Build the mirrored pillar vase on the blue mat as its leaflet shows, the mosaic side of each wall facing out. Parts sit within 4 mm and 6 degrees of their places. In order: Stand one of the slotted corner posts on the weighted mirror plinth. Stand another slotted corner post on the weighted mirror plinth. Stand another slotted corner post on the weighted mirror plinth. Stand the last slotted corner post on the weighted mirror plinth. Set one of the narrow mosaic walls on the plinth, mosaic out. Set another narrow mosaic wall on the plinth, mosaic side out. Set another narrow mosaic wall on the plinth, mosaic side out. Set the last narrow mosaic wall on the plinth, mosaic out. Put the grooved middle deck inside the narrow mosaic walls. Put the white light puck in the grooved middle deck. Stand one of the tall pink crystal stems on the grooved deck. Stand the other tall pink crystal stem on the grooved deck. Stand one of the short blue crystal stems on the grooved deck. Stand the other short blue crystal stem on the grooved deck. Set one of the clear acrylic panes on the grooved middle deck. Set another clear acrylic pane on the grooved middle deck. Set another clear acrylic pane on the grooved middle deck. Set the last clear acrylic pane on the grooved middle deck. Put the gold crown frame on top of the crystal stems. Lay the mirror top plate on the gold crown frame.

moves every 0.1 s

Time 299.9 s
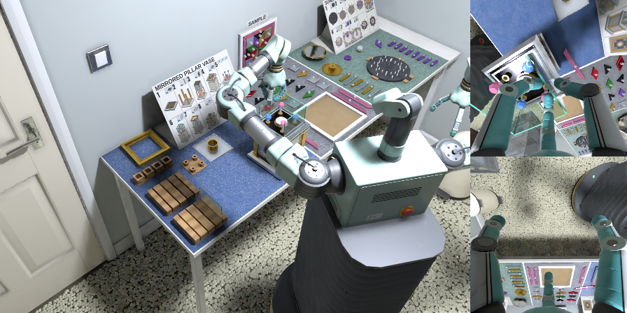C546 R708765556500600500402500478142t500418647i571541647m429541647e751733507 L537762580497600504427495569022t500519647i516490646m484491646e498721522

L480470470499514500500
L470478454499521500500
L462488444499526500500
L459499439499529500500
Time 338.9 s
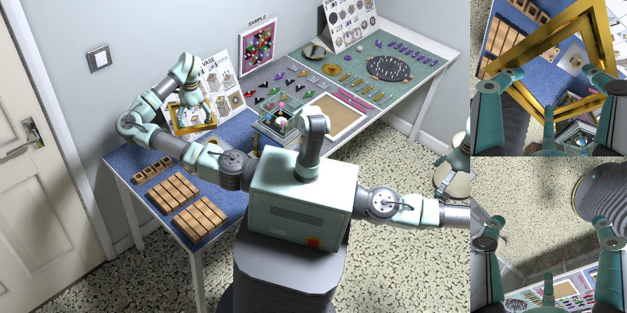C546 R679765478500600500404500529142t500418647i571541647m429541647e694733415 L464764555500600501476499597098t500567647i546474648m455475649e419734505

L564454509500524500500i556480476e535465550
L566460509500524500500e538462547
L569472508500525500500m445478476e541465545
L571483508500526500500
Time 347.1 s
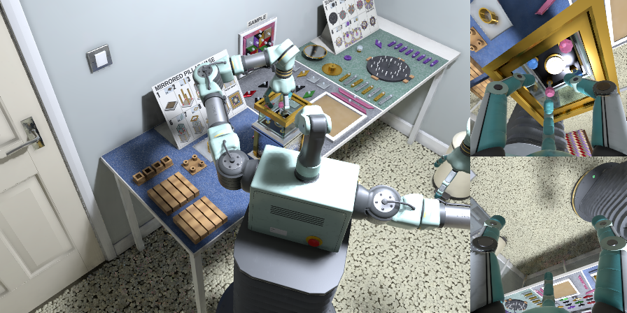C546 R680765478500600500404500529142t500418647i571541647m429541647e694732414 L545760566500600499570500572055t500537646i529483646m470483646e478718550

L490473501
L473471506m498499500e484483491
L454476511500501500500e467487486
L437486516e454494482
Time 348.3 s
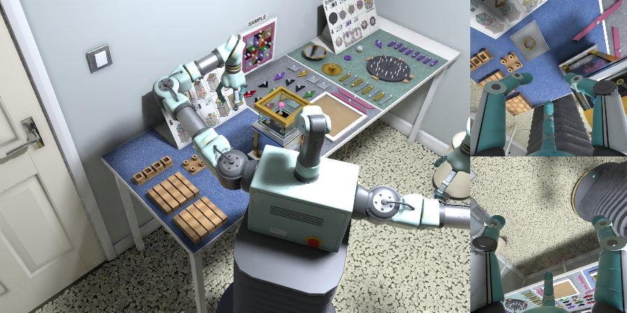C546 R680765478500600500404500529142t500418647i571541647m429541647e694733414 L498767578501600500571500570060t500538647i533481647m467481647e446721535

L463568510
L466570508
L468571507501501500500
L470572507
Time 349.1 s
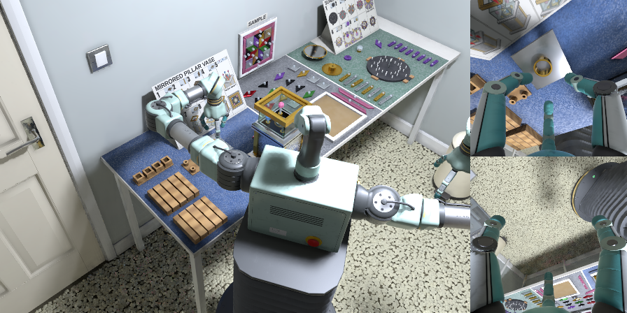C546 R679765478500600500404500529142t500418647i571541647m429541647e694733414 L480809584500600500573500568060t500538647i533481647m467481647e436741529

L484538503
L491522501
hold
hold
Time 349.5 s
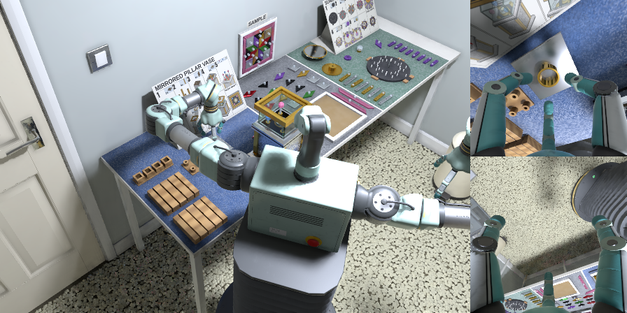C546 R679765478500600500404500529142t500418647i571541647m429541647e694733414 L477817584500600501573499568060t500538647i533481647m467481647e436745528

hold
hold
hold
hold
L500499499
L501499499
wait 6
L500507498499501500500
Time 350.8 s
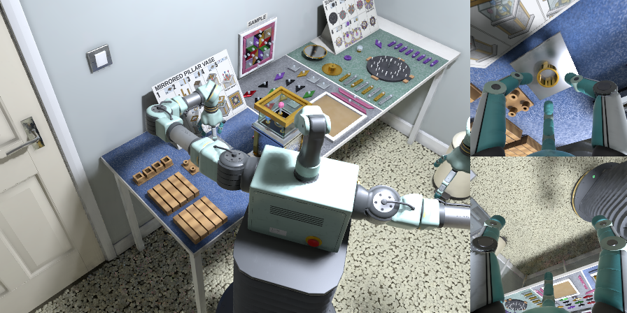C546 R679765478500600500404500529142t500418647i571541647m429541647e694733414 L478817584500600501573499568060t500538647i533481647m467481647e436746528

L500516498
L500525498
L499529498
L499527499
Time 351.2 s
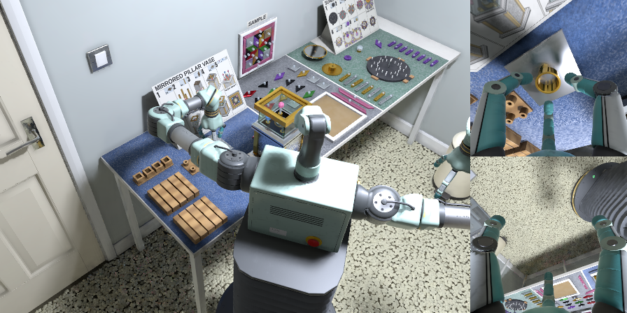C546 R679765478500600500404500529142t500418647i571541647m429541647e694733414 L478825584500600500574500568060t500538647i533481647m467481647e437748528

L499523499500500500500
L500514499
L500508499
L500502499
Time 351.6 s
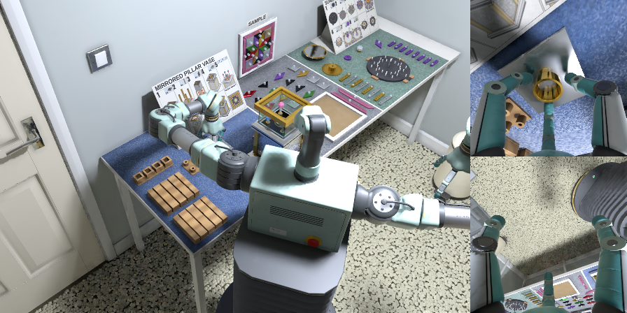C546 R679765478500600500404500529142t500418647i571541647m429541647e694733414 L478830584500600500574500568060t500538647i533481647m467481647e438751529

hold
hold
Lt500496500i496502500m504502500
Lt500495500m504503500
Lt500495500i496503500m504503500
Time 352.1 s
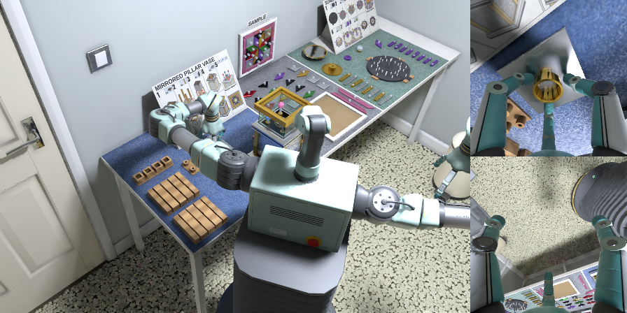C546 R679765478500600500404500529142t500418647i571541647m429541647e694733414 L478830584500600500574500568053t500534647i530483647m470483647e438751529

Lt500495500i496503500m504503500
Lt500495500i496503500m504502500
Lt500495500i495502500m504502500
Lt500498500i499500500m505502500
Lt500493497i490506496m510505496
Lt500484494i480512491m520511491
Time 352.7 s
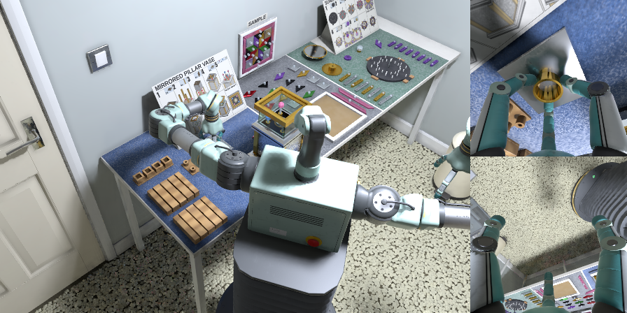C546 R679765478500600500404500529142t500418647i571541647m429541647e694733414 L478830584500600500574500568044t500529646i527485647m474485647e438751529

Lt500478490i471516484m527516485
L500497499i472515485m526515486
L500487499t500480491
L500474499
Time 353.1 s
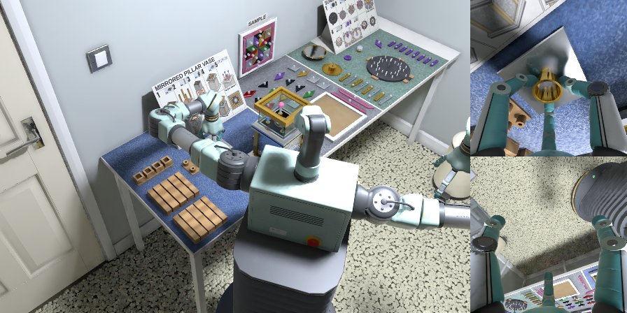C546 R679765478500600500404500529142t500418647i571541647m429541647e694733414 L478829584500600500574500568041t500527646i526485646m474486646e438751529

L499455499i473516486
L500440499
L503430498
L508426497
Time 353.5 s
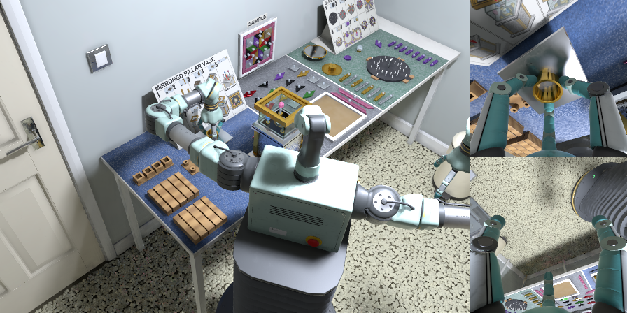C546 R679765478500600500404500529142t500418647i571541647m429541647e694733414 L478812584500600500574500568041t500527646i526485646m474486646e436744528

L514425495500499500500m527513486
L518425494
L521425493
L522425493500499500500
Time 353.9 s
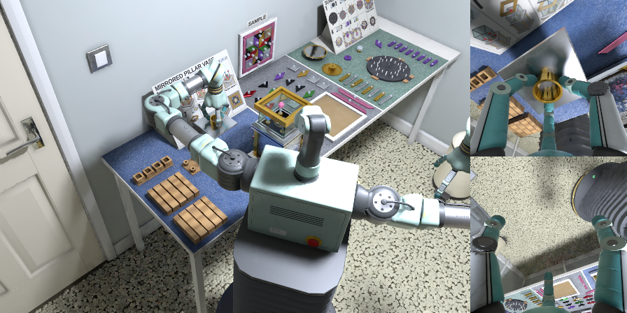C546 R679765478500600500404500529142t500418647i571541647m429541647e694733414 L483789582500600500573500568041t500527646i526485646m475486646e436736529

L523425493
L523425493500499500500
L523425493
L524426493500499500500
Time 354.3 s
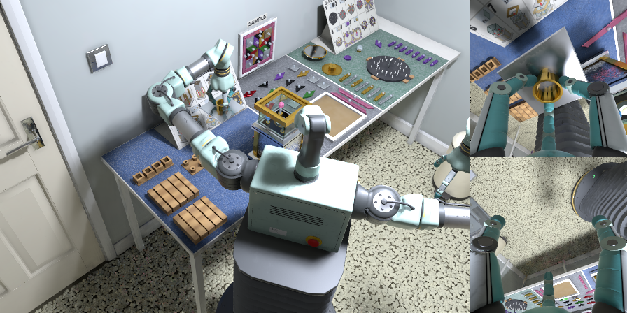C546 R679765478500600500404500529142t500418647i571541647m429541647e694733414 L490767581500600501572499569041t500527646i526485646m475486646e440725532

L529430492500499500500
L537436490
L550452488500499500500
L561470486500498500500
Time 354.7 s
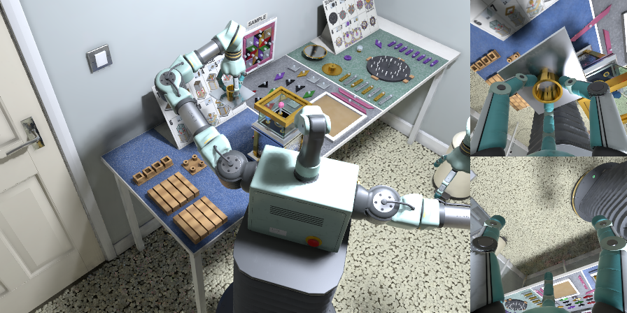C546 R679765478500600500404500529142t500418647i571541647m429541647e694733414 L502749578500600501572499570041t500527646i526485646m475486646e448714535

L569485484
L573493483t500481492m527512486
L574497483
L574499483500499500500
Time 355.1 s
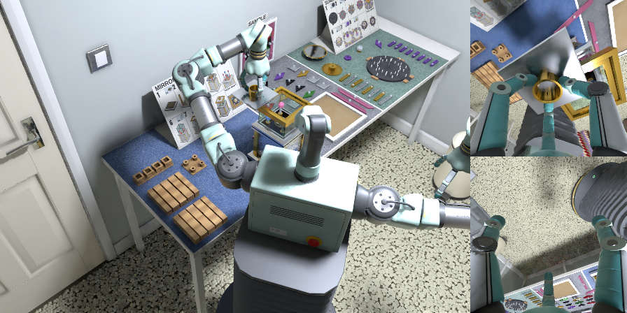C546 R680765478500600500404500529142t500418647i571541647m429541647e694733414 L524747574500600501571500571041t500527646i526486646m475485646e462710542

L573499483
L569501484500499499500
L556504487500499499500
L540508490
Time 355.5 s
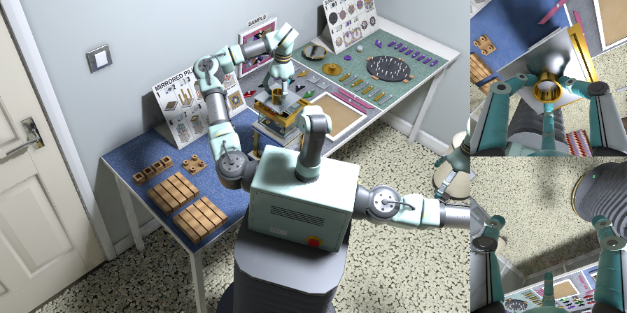C546 R680765478500600500404500529142t500418647i571541647m429541647e694733414 L544748570500600501570500571041t500527646i526486646m475485646e479710548

L522507494
hold
hold
hold
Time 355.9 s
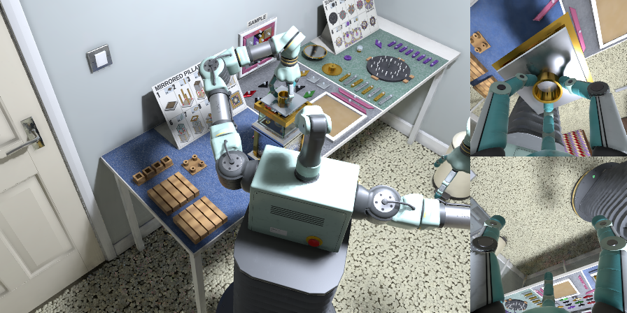C546 R680765478500600500404500529142t500418647i571541647m429541647e694733414 L548750569500600501570499572041t500527646i526486646m475485646e484711550

hold
Li472514485
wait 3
L497499499
hold
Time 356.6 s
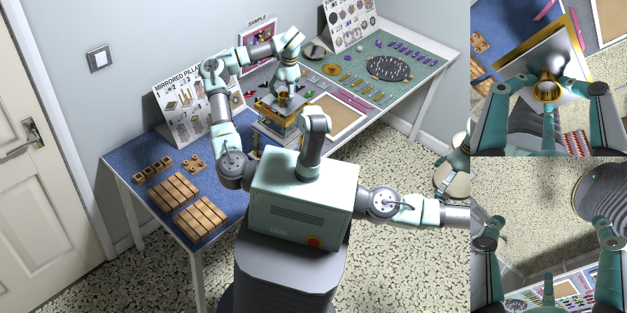C546 R680765478500600500404500529142t500418647i571541647m429541647e694733414 L548750569500600501570499572041t500527646i526485646m475485646e484711550

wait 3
L499498499
hold
hold
L500501500
L500505500
L500507501499500501500
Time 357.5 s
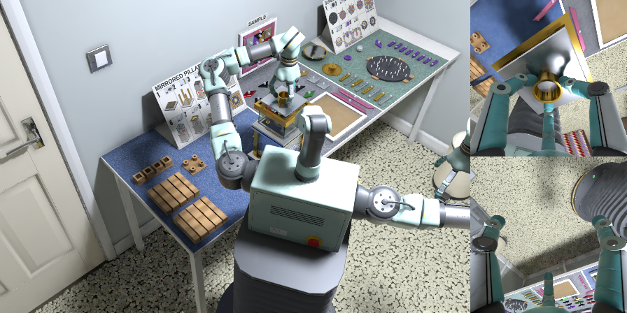C546 R680765478500600500404500529142t500418647i571541647m429541647e694733414 L548750569500600501570499572041t500527646i526485646m475485646e484712550

L500508500
hold
hold
hold
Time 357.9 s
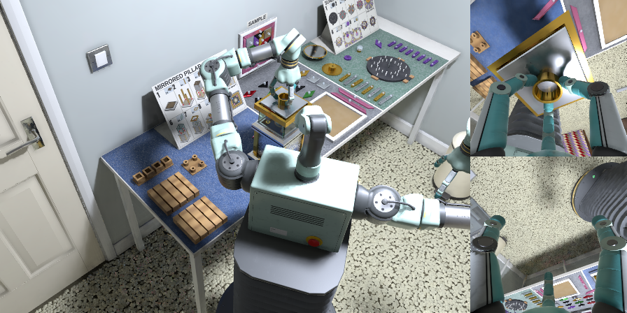C546 R680765478500600500404500529142t500418647i571541647m429541647e694733414 L549752569499600500570501572041t500527646i526485646m475485646e484713550

hold
hold
L498501500
L498503500500499499500i471514485m527513486
L498507500
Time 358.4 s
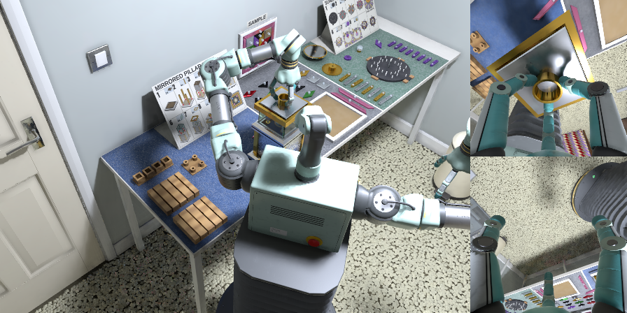C546 R680765478500600500404500529142t500418647i571541647m429541647e694733414 L549753569499600500570501572041t500527646i526485646m475485646e484713550

L498508499
L498507499
hold
L499501499
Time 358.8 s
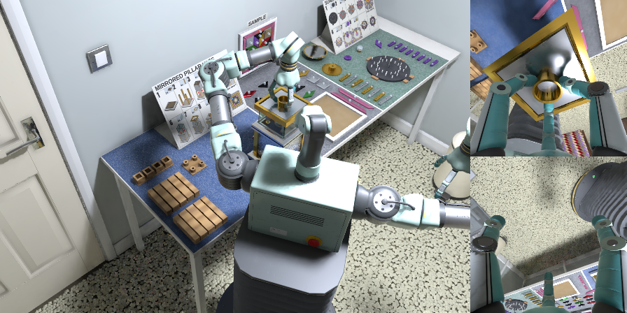C546 R680765478500600500404500529142t500418647i571541647m429541647e694733414 L549755569500600500569500572041t500527646i526485646m475486646e483715551

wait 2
Lt500490496i485507494m515506494
Lt500501500i499500500m501500500
Lt500502500i501499500m499499500
Lt500503500i502499500m498499500
Lt500503500i502499500m497499500
Lt500508500i506496500m493496500
